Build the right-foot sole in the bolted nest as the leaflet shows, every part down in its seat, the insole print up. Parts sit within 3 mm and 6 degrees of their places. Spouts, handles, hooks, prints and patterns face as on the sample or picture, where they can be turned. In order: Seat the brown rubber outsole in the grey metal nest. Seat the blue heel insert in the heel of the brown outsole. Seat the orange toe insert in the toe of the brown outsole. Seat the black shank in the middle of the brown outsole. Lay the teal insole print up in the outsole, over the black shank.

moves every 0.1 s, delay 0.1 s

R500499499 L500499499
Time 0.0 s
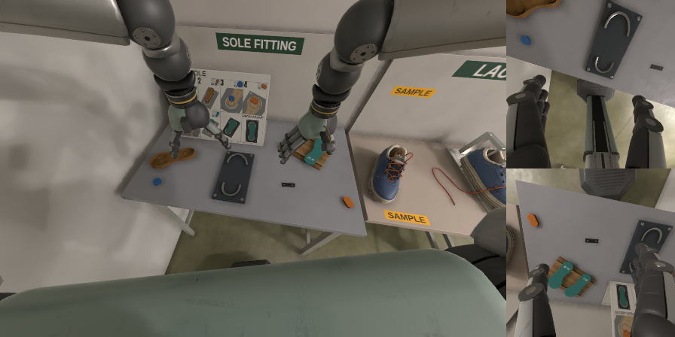C555 R536596334500600500400500493126t500425645i523574647m500574647r477574647e599502299 L459589335500600501600500507126t500576645i523426647m500426647r477426647e400497292

B504499494
B513497480
B522495466
B525494462
R502502503 B519495472
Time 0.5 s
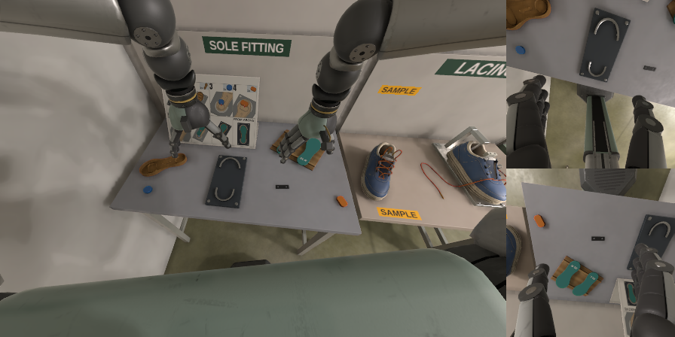C555 R536596335500600500400500493126t500425645i523574647m500574647r477574647e599502300 L459589336500600501600499507126t500576645i523426647m500426647r477426647e400497293

hold
hold
hold
L496498494
hold
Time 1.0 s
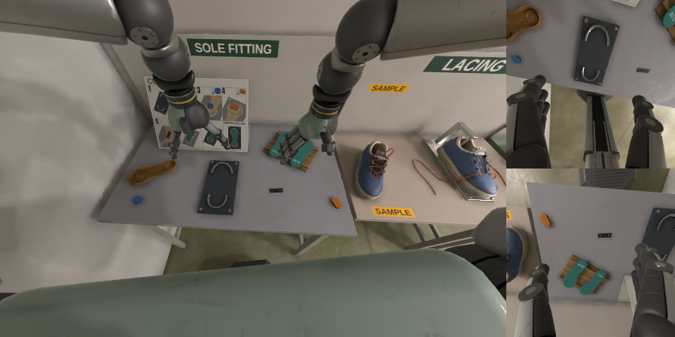C555 R536595334500600501400500492126t500425645i523574647m500574647r477574647e600502300 L459588335500600501600500507126t500576645i523426647m500426647r477426647e400497293

hold
hold
hold
hold
hold
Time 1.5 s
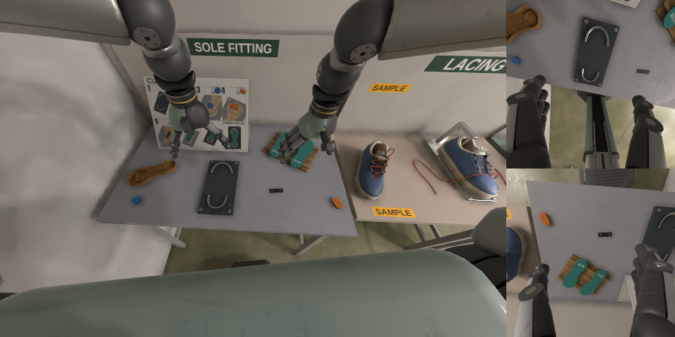C555 R536596333500600500400500493126t500425645i523574647m500574647r477574647e599502298 L459589335500600501600500507126t500576645i523426647m500426647r477426647e399497291

L491505501500496500500t500497500i500503500m500503500r500503500
L482513506500491500500t500494500i500506500m500506500r500506500
L472521510500484500500t500491500i500509500m500509500r500509500
L465525512500478500500t500489500i500510500m500510500r500510500
L460528512500473500500t500490500i500511500m500511500r500511500
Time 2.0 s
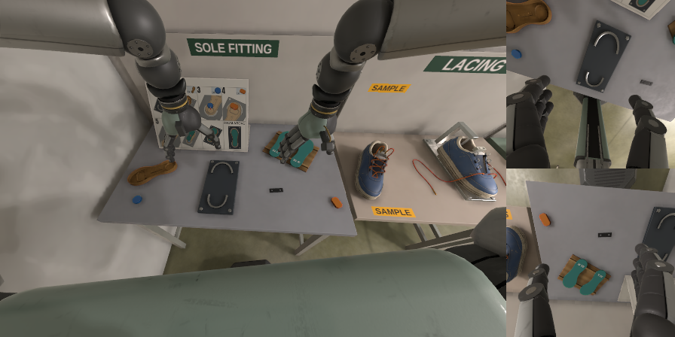C555 R536596334500600500400500493126t500425645i523574647m500574647r477574647e599502299 L448597340500600500595500530114t500567645i523435647m500435647r477435647e393503292

L459528512500470500500t500492500i500511500m500511500r500511500
L461526511500469500500t500494500i500511500m500511500r500511500
L463526511500469501500t500494500i500511500m500511500r500511500e486519500
L465525512501469501500t500494500i500510500m500510500r500510500e489517500
L466524512501469501500t500493500i500504500m500504500r500504500
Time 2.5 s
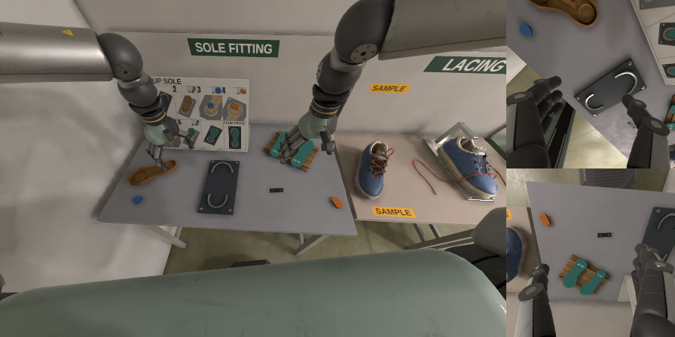C555 R536595334500600500400500493126t500425645i523574647m500574647r477574647e599502299 L426612347500600500562500578088t500557646i523451647m500451647r477451647e383514292

L465524511500469501500t500492499i500504500m500504500r500504500
L464525511500468500500t500491499
L465525511501469500500t500496500i500505500m500505500r500505500
L464526512501469501500t500501500i500501500m500501500r500501500
L463527513500469501500t500499500
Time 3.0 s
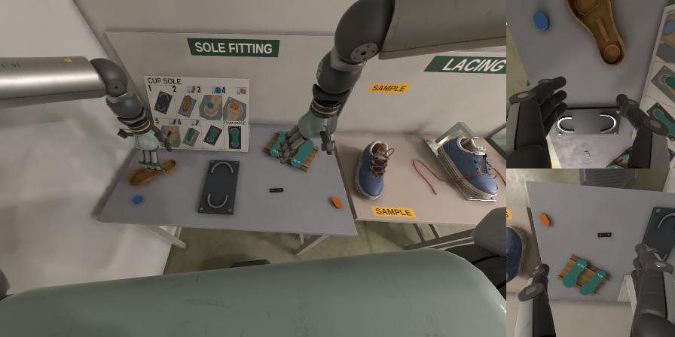C555 R536595334500600500400500493126t500425645i523574647m500574647r477574647e599502299 L407627354500600500507500600076t500550645i523456647m500456647r477456647e377526292

R501500499 L460528513500469500500t500498500i500500499m500500499r500500499e495528504
L461527513500473500500t500487500i500506500m500506500r500506500e497529505
L464526511500477501500t500498500i500499500m500499500r500499500e501523506
L473519508501484501500t500499499
L481512506501489501500t500502500i500497500m500497500r500497500
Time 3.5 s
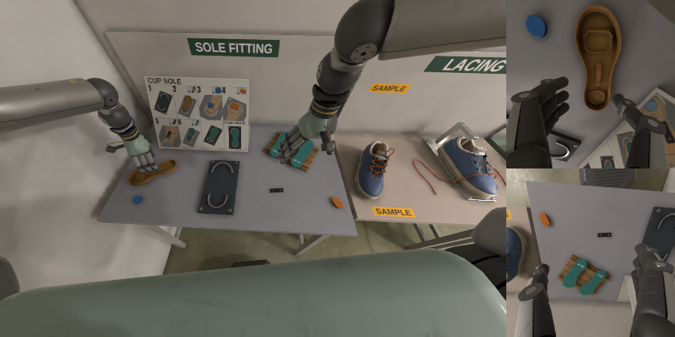C555 R536595333500600500400500493126t500425645i523574647m500574647r477574647e600502298 L387641361500600499461501592070t500545645i523457647m500457647r477457647e376538294

L492505503
hold
hold
L501499498500500500500
L500501498
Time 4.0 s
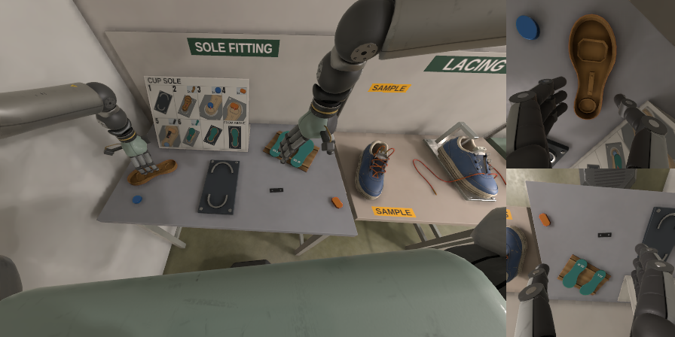C555 R536595334500600500400500493126t500425645i523574647m500574647r477574647e599502299 L384643362500600500457500590073t500546645i523456647m500456647r477456647e376539294

L500509498
L500518498500499500500
L501524498
L500524498
L500520498e503517504
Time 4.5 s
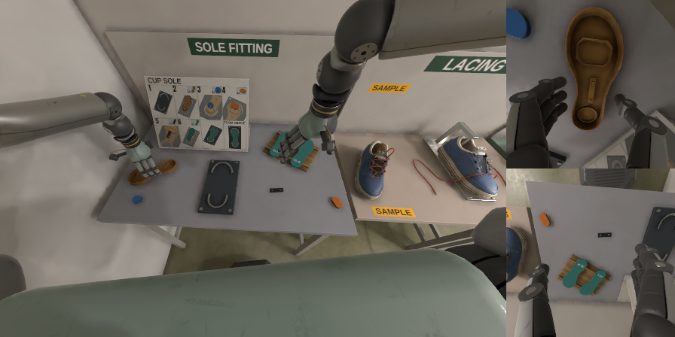C555 R536595334500600500400500493126t500425645i523574647m500574647r477574647e599502299 L384653362500600499456501590073t500546645i523456647m500456647r477456647e377545296

L500513499e503515503
L501505498
hold
hold
L500500499
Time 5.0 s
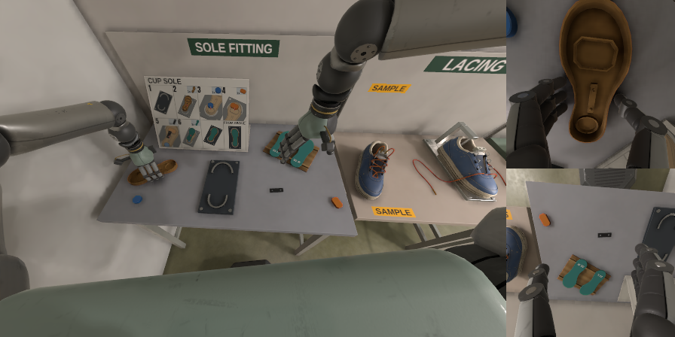C555 R536595334500600500400500493126t500425645i523574647m500574647r477574647e599502299 L384656362500600500456500590073t500546645i523456647m500456647r477456647e377549296

Lt500499500i500502500m500502500r500502500
Lt500495500i500505500m500505500r500505500
L500500498t500492500i500508500m500509500r500509500
Lt500489500i500511500m500511500r500511500
Lt500488500i500511500m500511500r500511500
Lt500490500i500505500m500505500r500505500
Lt500499500i500501500m500500499r500501500
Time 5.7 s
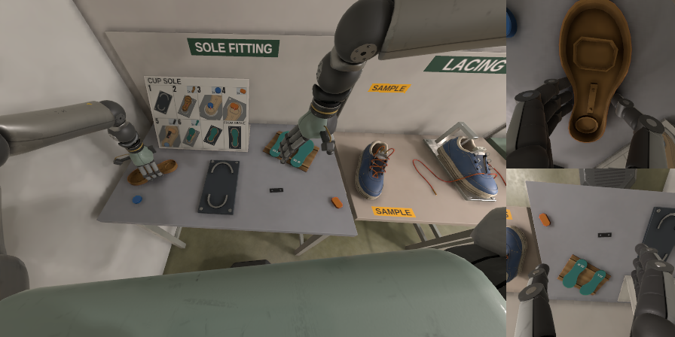C555 R536595334500600500400500493126t500425645i523574647m500574647r477574647e599502299 L384656362500600500456500590055t500540645i523464647m500467647r477466647e377549296

Lt500496499i500502499m500500499r500501499
Lt500493498i500505499m500502499r500504499
hold
L500499498t500492499m500503500
L500491498t500492499i500506499
L501482498500501500500
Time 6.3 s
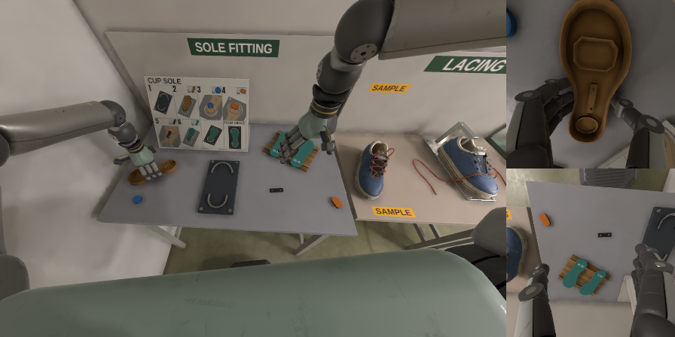C555 R536595334500600500400500493126t500425645i523574647m500574647r477574647e599502299 L384656361500600500456500590053t500539645i523464646m500468646r477466646e377548296

L507470498501510500500t500492499r500505499
L513462495500521500500
L523466492500529500500
L531477489500532500500
L535486488500533499500
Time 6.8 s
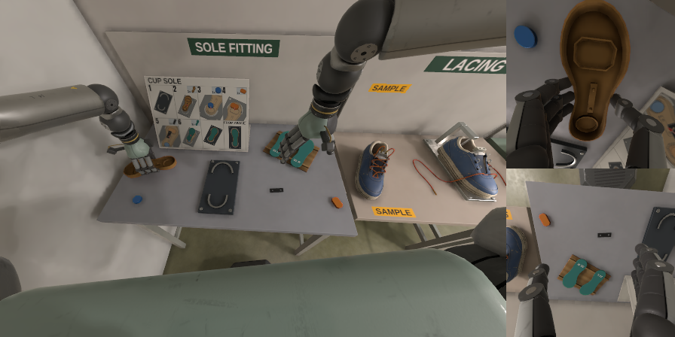C555 R536595334500600500400500493126t500425645i523574647m500574647r477574647e599502299 L391641359500600500488500599052t500539645i523465646m500469646r477466646e375538293

L535492488500533499500
L535496488500534500500
L534498488500533500500e511491509
L533500488499533499500
L533500488500534499500
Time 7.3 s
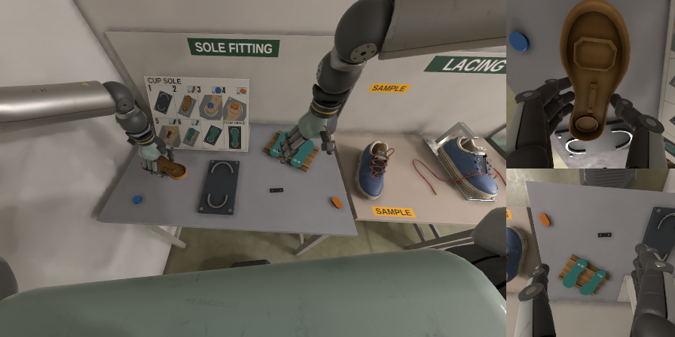C555 R536596334500600500400500493126t500425645i523574647m500574647r477574647e599502299 L410638353500600500550500587052t500539645i523465646m500469646r477466646e378533295

L532502488500533500500
L532501488500532500500
L534501488500533499500
L536502488500533499500e518494513
L538503487500532499500
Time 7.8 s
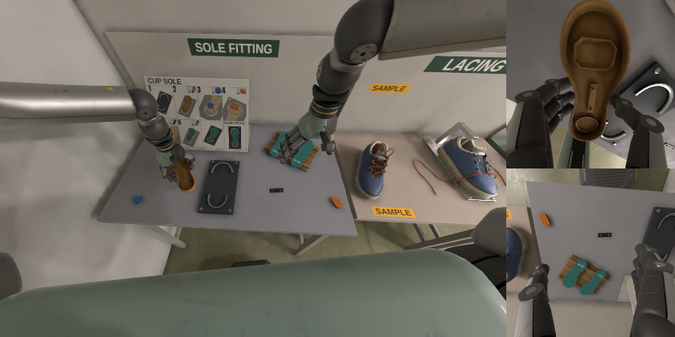C555 R536596334500600500400500493126t500425645i523574647m500574647r477574647e599502299 L428640347500600500592500540052t500539645i523465646m500469646r477466646e385530300

L539504486500531500500
L533506488500524500500
L524505491500516499500
L512502495500508499500
hold
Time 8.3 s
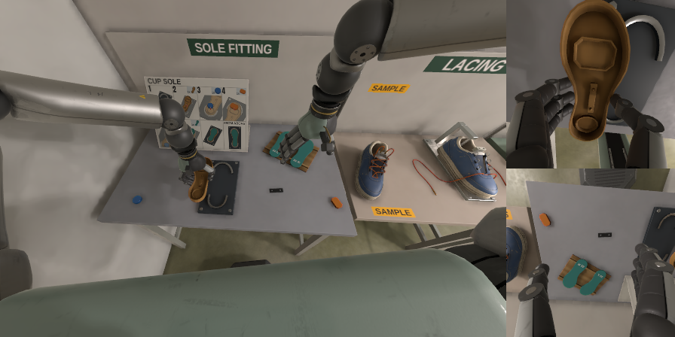C555 R536596334500600500400500493126t500425645i523574647m500574647r477574647e599502299 L445643341500600500600500496052t500539645i523465646m500469646r477466646e393530305

hold
hold
hold
hold
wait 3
L511500499
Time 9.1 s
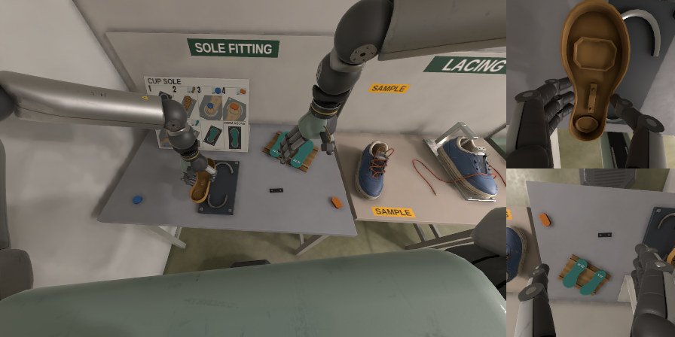C555 R536596334500600500400500493126t500425645i523574647m500574647r477574647e599502299 L445643341500600500600500496052t500539645i523465646m500469646r477466646e393530305

L523501499m500503499r500504500
L532505500501500501500
L535510500
L526515499
L512517499
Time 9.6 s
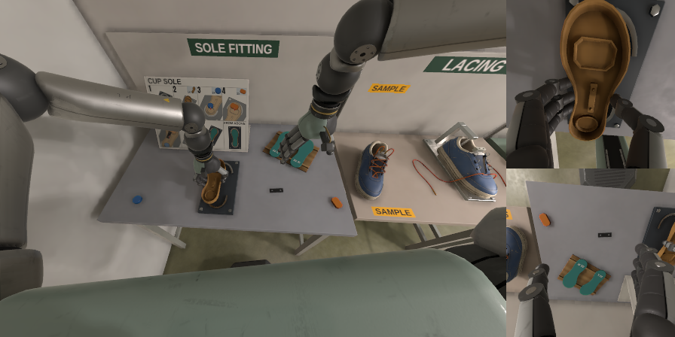C555 R536596334500600500400500493126t500425645i523574647m500574647r477574647e599502299 L459647341500600500600500495052t500539645i523465646m500469646r477466646e405534312

L503513498
L499507497
L497503498
L497502500
L499501501
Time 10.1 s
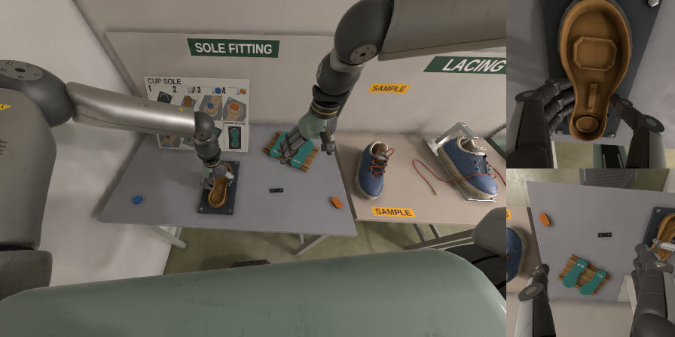C555 R536596334500600500400500493126t500425645i523574647m500574647r477574647e599502299 L461652341500600500600500496052t500539645i523465646m500469646r477467646e406537313

L501501502
L502501500
L502501498
L500501498e504498501
L499501498e501498500
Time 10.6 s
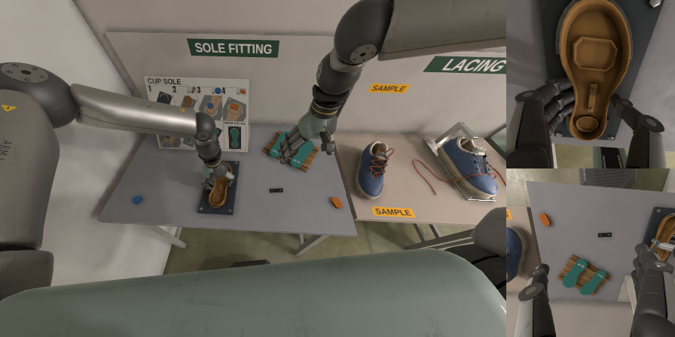C555 R536596334500600500400500493126t500425645i523574647m500574647r477574647e599502299 L461653341500600500600500496052t500539645i523465646m500469646r477467646e408538313

hold
hold
L499500499
hold
Lt500494500i500504500m500502500r500503500
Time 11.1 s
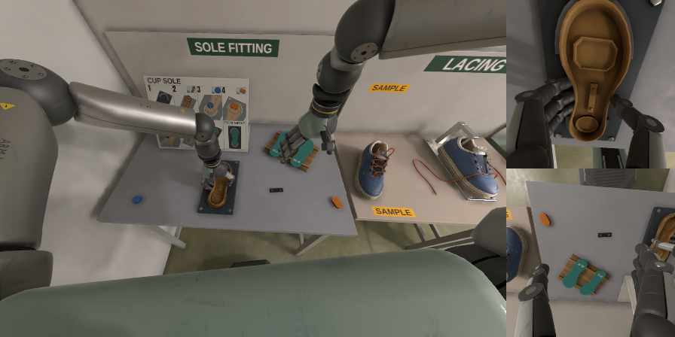C555 R536595334500600500400500493126t500425645i523574647m500574647r477574647e599502299 L461653341500600500600500496052t500539645i523465646m500469646r477467647e407537313

L498499499t500498500i500501500m500501500r500501500
Lt500501500i500499500m500499500r500499500
L499498499
Li500499500m500499500r500499500
Lt500501500i500499500m500499500r500499500
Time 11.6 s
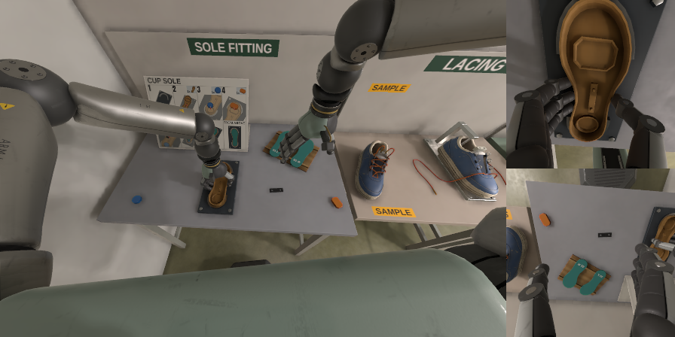C555 R536595334500600500400500493126t500425645i523574647m500574647r477574647e599502299 L461653341500600500600500496055t500541645i523464646m500468646r477466647e407537313

L500498499t500503500i500497500m500497500r500497500
L499495499t500507500i500493500m500491500r500491500
L497491498t500507500i500493500m500489501r500491500
L495488498t500504500
L494485498t500501500m500494501r500496500
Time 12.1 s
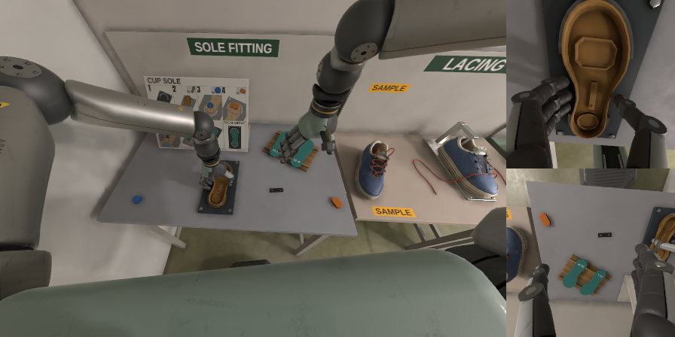C555 R536595334500600500400500493126t500425645i523574647m500574647r477574647e599502299 L460650341500600500600500496069t500546645i523457646m500459646r477458647e405535312

L494483498m500497500
L494484498
L496490498
hold
L500499499
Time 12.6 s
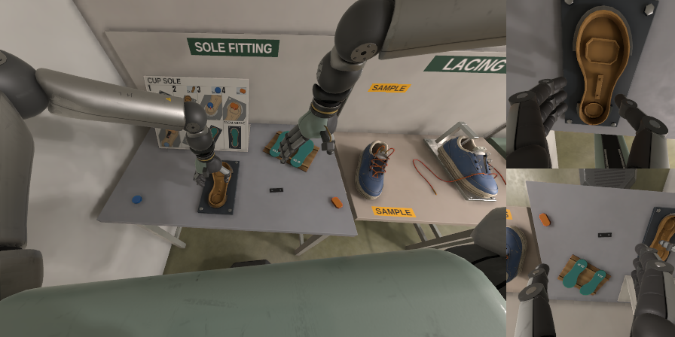C555 R536595334500600500400500493126t500425645i523574647m500574647r477574647e599502299 L457644340500600500600500496074t500547645i523456646m500455647r477456647e403531310

hold
Li500499500
Lt500504501i500490501m500496501r500491500
Lt500510503i500472499m500486502r500477499
Lt500523501i500458494m500477501r500453490
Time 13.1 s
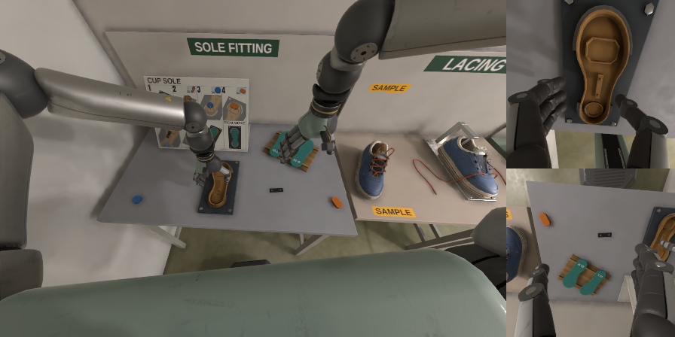C555 R536595334500600500400500493126t500425645i523574647m500574647r477574647e599502299 L457644341500600500600500496081t500550646i523446647m500451648r477448647e403531310

Lt500523500i500460488m500475499r500456487
Lt500520498i500470486r500466484
Lt500512498i500483489r500484489
Li500488491r500491493
Lr500495496
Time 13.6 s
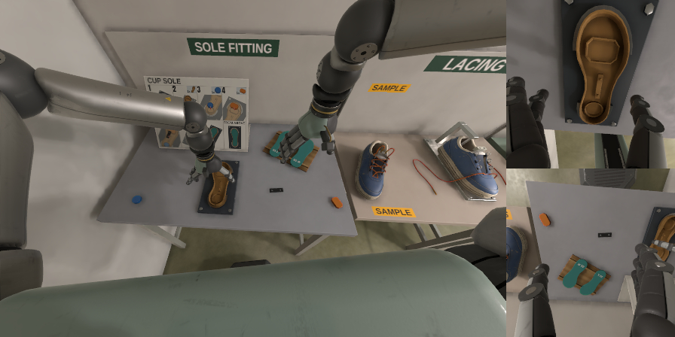C555 R536595334500600500400500493126t500425645i523574647m500574647r477574647e599502299 L457644341500600500600500496126t500575645i523401633m500426647r477400631e403531310

L498499499t500499500m500501500
L490499497500495500500t500495500m500505500
L479499495500489500500t500491500m500508500
L466499493500481500500t500490499m500510499
L457499491500474500500t500490499m500510499
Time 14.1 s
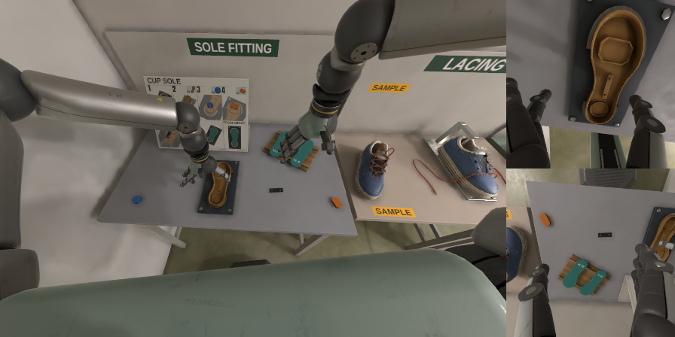C555 R536595334500600500400500493126t500425645i523574647m500574647r477574647e599502299 L449644339500600500599500512115t500568646i523398629m500435647r477398629e395531307

L456499490500470500500t500492499m500510499
L459498490500469500500t500493500m500511500
L461498492500468500500t500494500m500511500e472501478
L463499492500469500500t500493500m500512500
L463499492500469501500t500493500m500512496
